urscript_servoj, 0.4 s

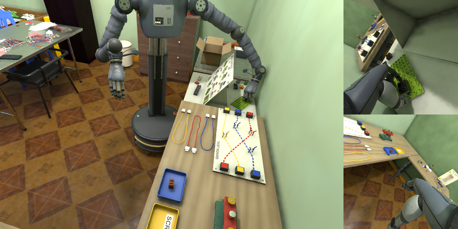R joints 11 30 -7 121 23 -90 21, 497 -269 261, 0 0 -100, 100 0 0, 96, tips 15 -12 123, 21 106 124, 4 106 125, -13 107 122, -28 104 102. L joints 16 65 -59 38 -26 55 52, 341 618 25, 7 10 -99, -60 80 4, 25, tips 15 -20 124, 15 -75 125, 6 -44 74, -10 -41 64, -22 -40 59. Torso joints 795. Base. Camera 1345 -195 845, -72 18 -67, 18 98 7
servoj([0.1976, 0.5161, -0.1288, 2.1182, 0.3959, -1.5631, 0.3594]) # right
rq_move(0) # right
set_thumb([0.015, -0.012, 0.123]) # right
set_index([0.021, 0.106, 0.124]) # right
set_middle([0.004, 0.106, 0.125]) # right
set_ring([-0.013, 0.107, 0.122]) # right
set_little([-0.028, 0.104, 0.102]) # right
servoj([0.2821, 1.1426, -1.0255, 0.6581, -0.4593, 0.9527, 0.9008]) # left
rq_move(189) # left
set_thumb([0.015, -0.020, 0.124]) # left
set_index([0.015, -0.075, 0.125]) # left
set_middle([0.006, -0.044, 0.074]) # left
set_ring([-0.010, -0.041, 0.064]) # left
set_little([-0.022, -0.040, 0.059]) # left
set_torso([0.795])
set_base([0.000, 0.000, 0.0000])

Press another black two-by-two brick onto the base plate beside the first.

servoj([0.1961, 0.5167, -0.1276, 2.1191, 0.3965, -1.5624, 0.3593]) # right
servoj([0.2525, 1.2146, -1.0212, 0.7724, -0.4426, 0.9121, 0.9326]) # left
rq_move(190) # left
set_index([0.015, -0.074, 0.125]) # left
set_ring([-0.010, -0.041, 0.066]) # left
set_little([-0.021, -0.039, 0.059]) # left
set_base([0.000, 0.000, 0.0002])
